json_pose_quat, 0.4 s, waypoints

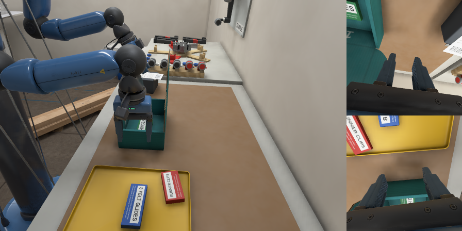R 425 -188 121, 0 1 -100, -100 -9 0, 70. L 403 200 185, 51 0 -86, 0 100 0, 34. Base. Camera 530 -688 512, 1 85 -53, 100 3 5
{"right": {"position": [0.425, -0.188, 0.121], "rotation": [0.003, -0.738, 0.675, 0.003], "gripper": 0.070}, "left": {"position": [0.403, 0.200, 0.185], "rotation": [0.266, 0.000, 0.964, 0.000], "gripper": 0.034}, "base": [0.000, 0.000, 0.000]}

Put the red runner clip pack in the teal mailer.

{"right": {"position": [0.497, -0.264, 0.111], "rotation": [0.000, -0.740, 0.673, 0.000]}, "left": {"position": [0.404, 0.200, 0.185], "rotation": [0.265, 0.006, 0.964, -0.003]}}
